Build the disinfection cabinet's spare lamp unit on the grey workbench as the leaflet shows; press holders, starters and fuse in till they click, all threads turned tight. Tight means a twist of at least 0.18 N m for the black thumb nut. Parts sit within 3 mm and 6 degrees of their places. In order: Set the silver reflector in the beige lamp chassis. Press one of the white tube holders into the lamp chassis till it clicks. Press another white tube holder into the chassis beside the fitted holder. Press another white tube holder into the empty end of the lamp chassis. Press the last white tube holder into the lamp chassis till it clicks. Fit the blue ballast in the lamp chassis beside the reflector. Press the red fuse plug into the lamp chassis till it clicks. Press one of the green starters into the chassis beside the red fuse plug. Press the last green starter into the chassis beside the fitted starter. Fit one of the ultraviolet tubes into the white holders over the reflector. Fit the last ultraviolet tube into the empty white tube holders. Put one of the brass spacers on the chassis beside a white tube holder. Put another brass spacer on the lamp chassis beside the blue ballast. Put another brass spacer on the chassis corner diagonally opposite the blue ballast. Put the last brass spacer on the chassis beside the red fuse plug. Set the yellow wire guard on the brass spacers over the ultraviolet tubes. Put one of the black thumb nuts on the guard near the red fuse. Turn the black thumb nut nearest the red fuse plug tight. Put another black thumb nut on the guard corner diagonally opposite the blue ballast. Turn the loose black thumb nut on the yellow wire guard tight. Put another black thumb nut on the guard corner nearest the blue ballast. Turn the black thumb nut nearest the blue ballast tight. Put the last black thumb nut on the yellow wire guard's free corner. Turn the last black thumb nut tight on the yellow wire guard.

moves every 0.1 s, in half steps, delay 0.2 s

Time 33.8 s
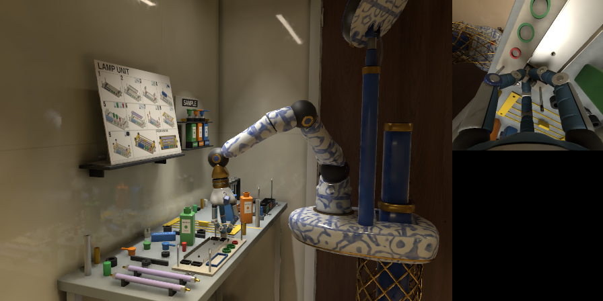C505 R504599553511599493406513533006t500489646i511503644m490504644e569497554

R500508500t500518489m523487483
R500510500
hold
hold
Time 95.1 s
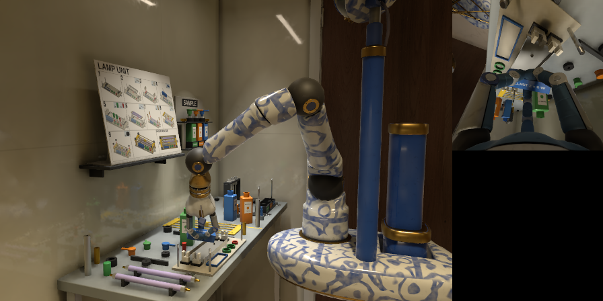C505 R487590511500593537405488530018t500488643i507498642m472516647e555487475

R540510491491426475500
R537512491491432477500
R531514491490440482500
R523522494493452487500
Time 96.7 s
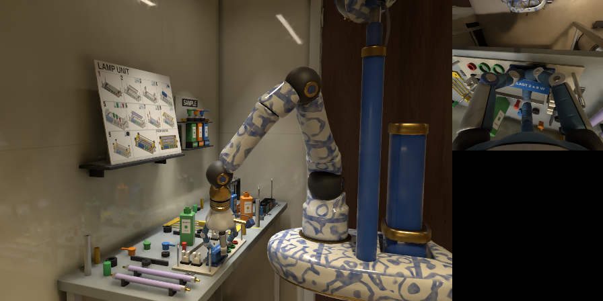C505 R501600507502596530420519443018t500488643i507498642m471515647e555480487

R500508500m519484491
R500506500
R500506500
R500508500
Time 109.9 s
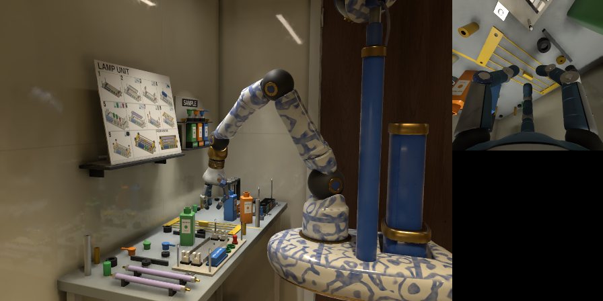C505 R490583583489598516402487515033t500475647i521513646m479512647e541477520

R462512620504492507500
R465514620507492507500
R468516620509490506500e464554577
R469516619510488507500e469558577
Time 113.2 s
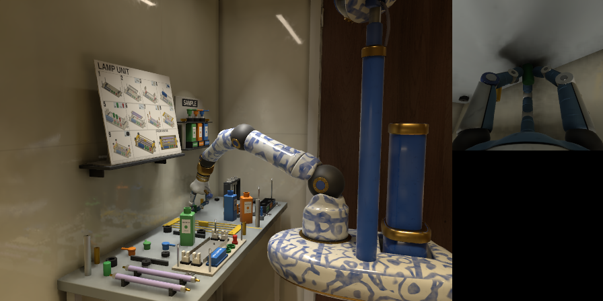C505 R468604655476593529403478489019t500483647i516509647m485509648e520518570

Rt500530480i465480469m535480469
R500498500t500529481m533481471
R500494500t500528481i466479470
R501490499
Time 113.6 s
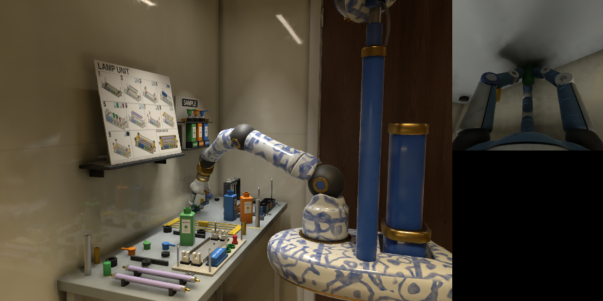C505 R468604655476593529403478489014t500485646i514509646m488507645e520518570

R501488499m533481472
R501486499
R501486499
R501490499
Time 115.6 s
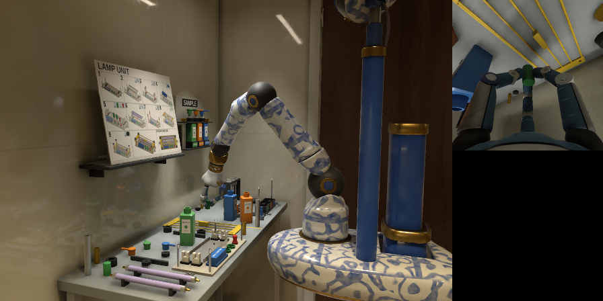C505 R487588607481595524402480502014t500485646i514509646m488507645e533484536

R542490384494508492500
R540496382494510492500
R539502381496510493500e555480439
R536510381496510496500e551484443
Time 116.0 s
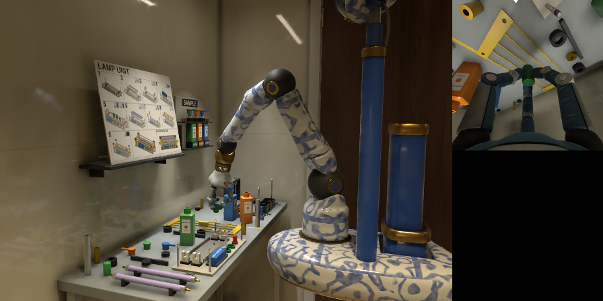C505 R496585583486597521402484509014t500485646i514509646m488507645e545476521

R533516381496512496500e549490447
R531522387496514496500i467477469m532482474e542496452
R528526390496514499500e535502450
R524530399497512500500e522504452
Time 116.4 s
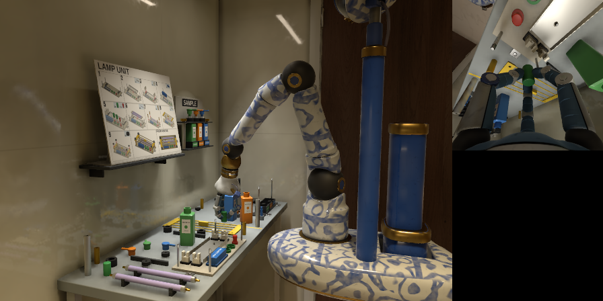C505 R504588558490597520402486517014t500485646i514509646m488507645e556472509

R519534418497510500500
R512538448497508500500
R507538473
R503524492
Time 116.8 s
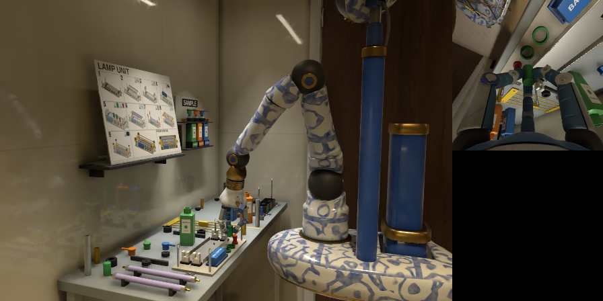C505 R508594539491598520404486525014t500485646i514508646m489507645e561473499

hold
hold
hold
hold
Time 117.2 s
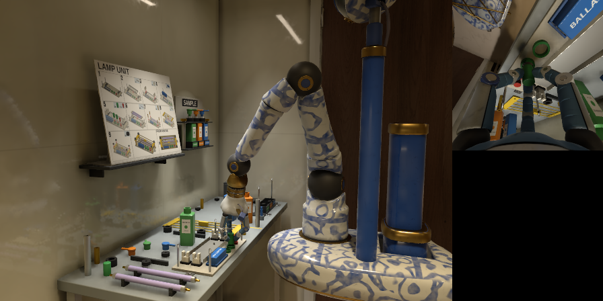C505 R509599537491598519404486526014t500485646i514508646m489507645e558474497

hold
R500502500t501528481i466477468m531482475
R499506499501500501500
R499508499
R500508500
R501510501
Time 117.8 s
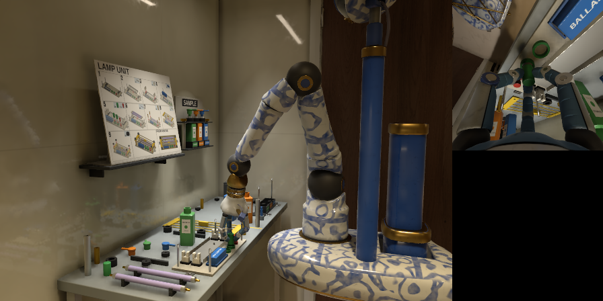C505 R509599537491598520404486526014t500485646i514508646m489507645e558475497

R500510500
R500506500
hold
R500500500
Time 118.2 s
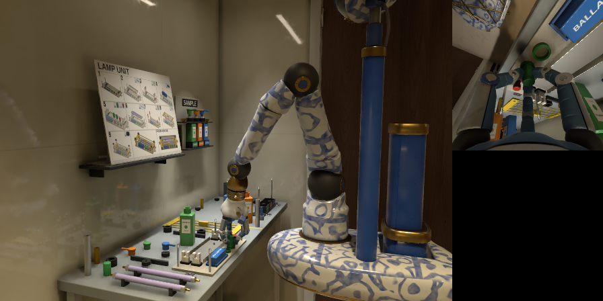C505 R509601537491598520405486526014t500485646i514508646m489507645e556475497

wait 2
R500504500
R500510500
R499514501
R499518501t501528481m530482476
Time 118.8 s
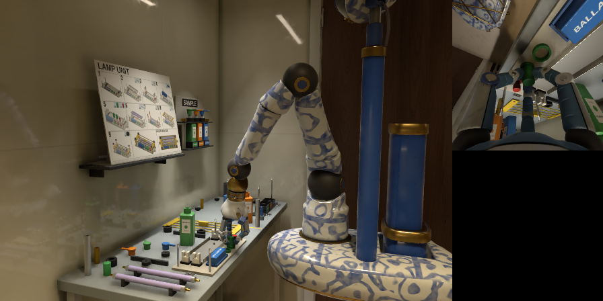C505 R509602537491598520405486526014t500485645i514508646m489507645e555475497

R499520501t500528482i466480472m533481472
R499522501
hold
hold
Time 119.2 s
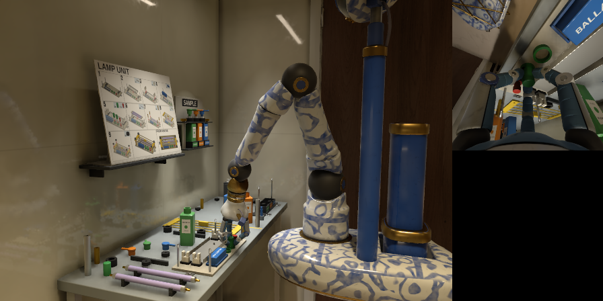C505 R509603537490598520405485526014t500485645i514509645m489507644e554476497

R499514501
R499506501
R501500501
R501496501
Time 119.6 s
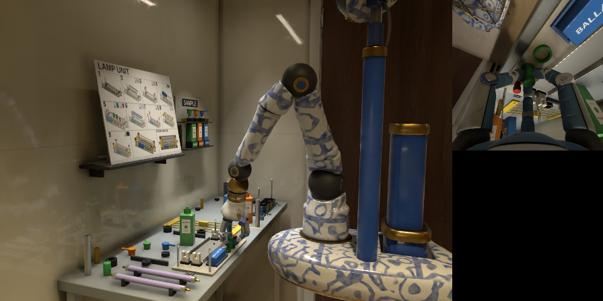C505 R509602537490598520405485526014t500486645i514509645m489507644e554476498

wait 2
Rt500522487i473484480m526485480
R500500500t500508497i490494495m510494495
R500498500t500499500i500500501m500500501
R500494500t500499500i501500500m499500500
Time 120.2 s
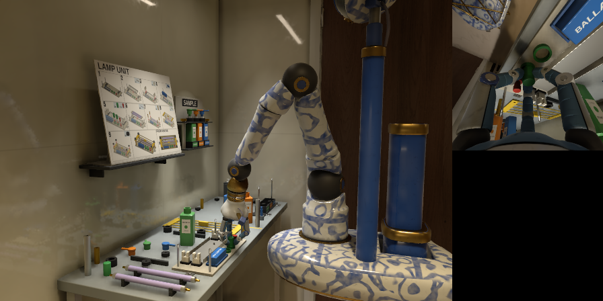C505 R509602537491598520405486526014t500485645i514509646m489507645e555475498

R500484500t500499499i501501499m499501499
R499474499t500499499i501501499m499501499
R490464493t500495500i504502500m494504500
R476458485499502501500t500492500i505502500m492504500
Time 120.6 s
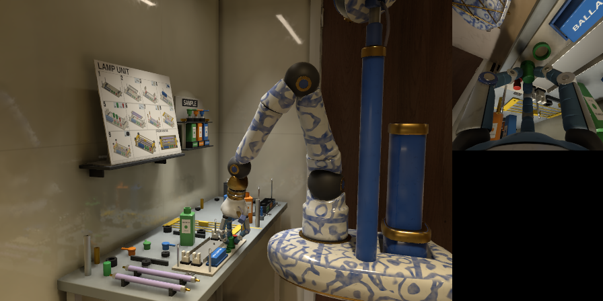C505 R509600537491598520405486526020t500482646i517510646m487508645e557475498

R452462469497502503500t500493501i504502500m493503501
R429470455496502504500t500497501i502501500m496502501e489516466
R412478444497504506500e470526456
R404482438496504504500e462530459
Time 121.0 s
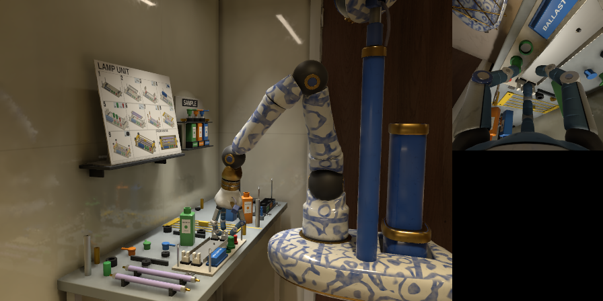C505 R502592532489598518405484527033t500475646i521512646m480512646e562474496

R401484438494504506500e455532466
R399488440493504507500e452536469
R399492440492504506500
R396496440492504506500
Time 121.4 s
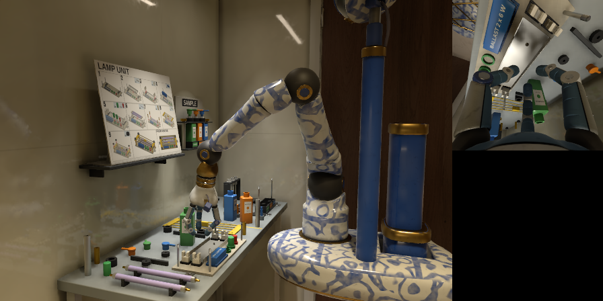C505 R481588519487598516406482531033t500475647i521512646m479512646e554480487

R394500442493504507500
R394502443493502507500
R397504442492502509500
R395506444492502509500
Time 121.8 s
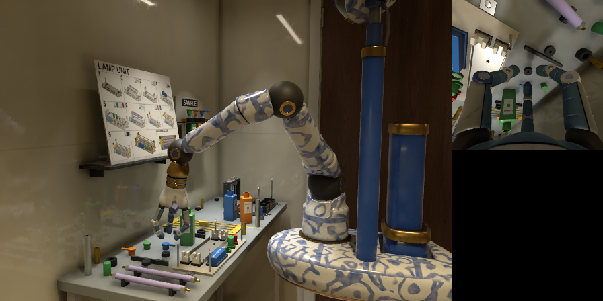C505 R459587507484598513408481534033t500475647i521512646m479512646e542489481

R397508445494502509500e439566490
R401510447494502509500
R412514452494500509500
R425518462496500507500
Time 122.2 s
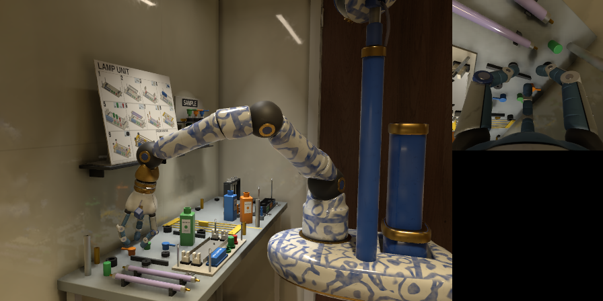C505 R438589494480598509409479537033t500475647i521512646m479512646e529502479

R448526476499500507500
R470530487
R487520496
R494506500497500503500
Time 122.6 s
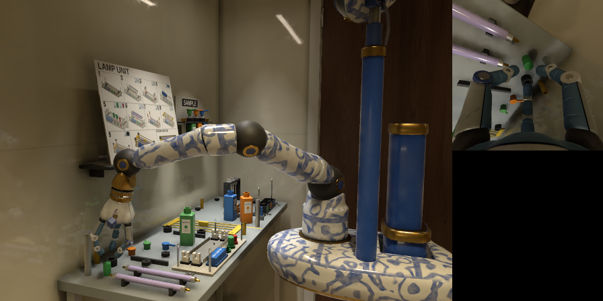C505 R424594487477597508410476537033t500475647i521512646m479512646e519515480

hold
hold
hold
hold
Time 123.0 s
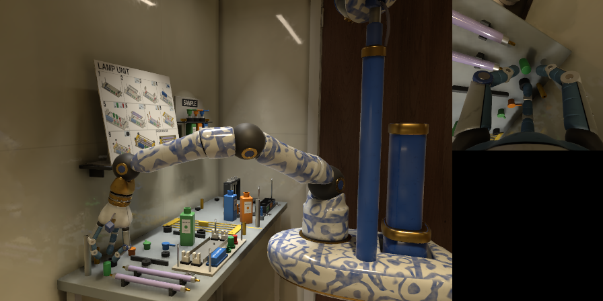C505 R423595487476597507411475537033t500475647i521512646m479512646e518517481

R499512501
R499526501
R497532503
R499530501
R497524500
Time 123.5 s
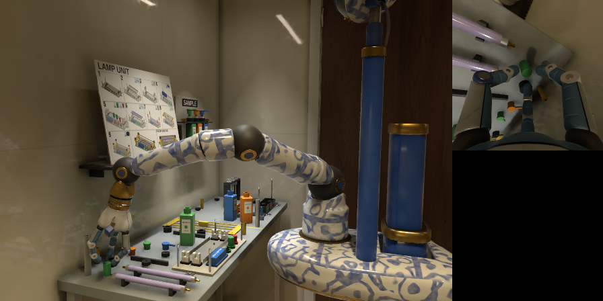C505 R423599487476597507411475537033t500475647i521512646m479512646e517518480

R497520500
hold
hold
hold
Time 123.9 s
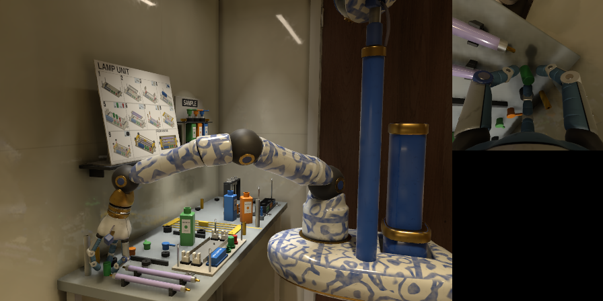C505 R422604487476597507411475537033t500475647i521512646m479512646e516520480

R500500500
Rt500503500i499499500m501499500
Rt500505500i497498500m503498500
Rt500505500
Rt500505500i497498500m504498500
Rt500505500i497498500m504498500
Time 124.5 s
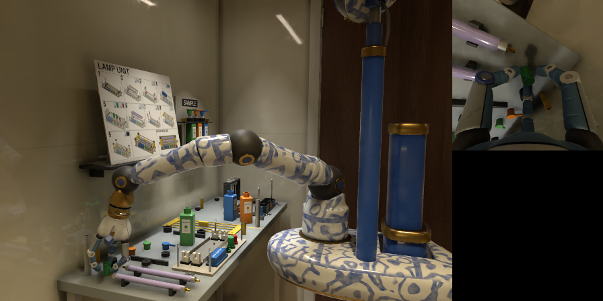C505 R422604487476597507411475537029t500479647i520511646m480511646e516521480

Rt500505500i497498500m504498500
Rt500505500i497498500m504498500
Rt500505500i496498500m504497500
Rt500501500i499500500m501499500
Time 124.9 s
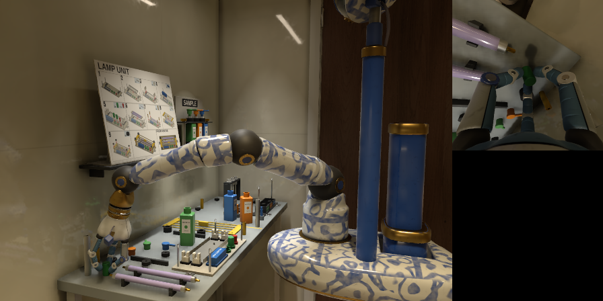C505 R422604487476597507411475537020t500484647i517509646m484510647e516521480

Rt500512494i485492492m515491491
Rt500523486i473484480m528483479
Rt500530479i465480470m536479468
Ri466481471m535480470
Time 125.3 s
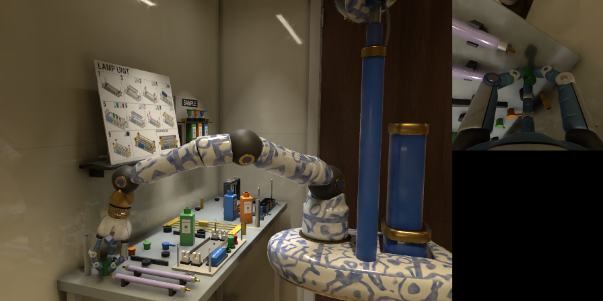C505 R422604487476597507411475537016t500486647i515509646m486509646e516520480

R500496500t500526483i469483476m532481474
R500494500t500519488i475486483m526484481
R501490501t500519489m525485482
R501488501
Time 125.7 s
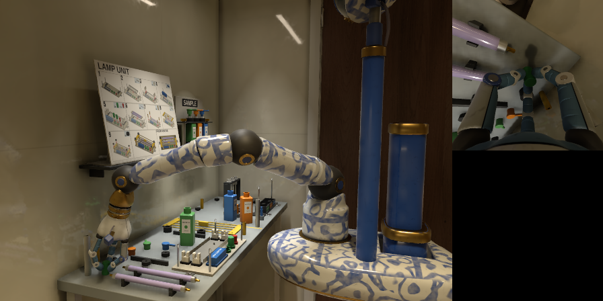C505 R422604487476597506411475537014t500488645i514508645m486509646e516520480

R503486500i475487483
R501486499
hold
hold
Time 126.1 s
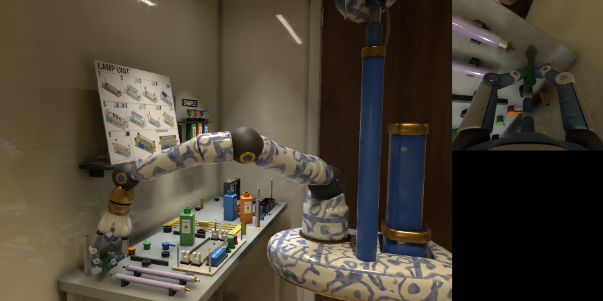C505 R423601487476597506411475537014t500487646i515508645m486508646e517519481

hold
R508482503500498500500
R520466508501496499500e520472494
R541464518501490499500e535454490
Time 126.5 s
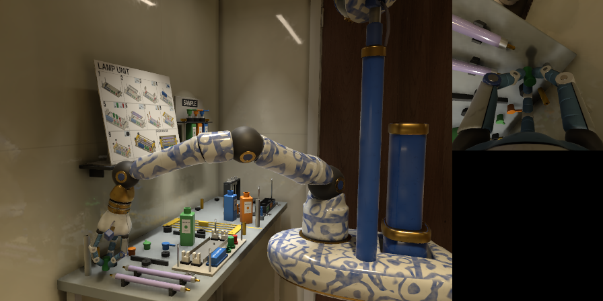C505 R423600487476597507411475537014t500487646i515508645m486508646e517519481

R564472527501484499500
R584476538501480499500t500521487i473486482m527484480
R596480545501476496500t500524485i470484478m530483476
R603486549503474494500t500526482i467483474m533481472
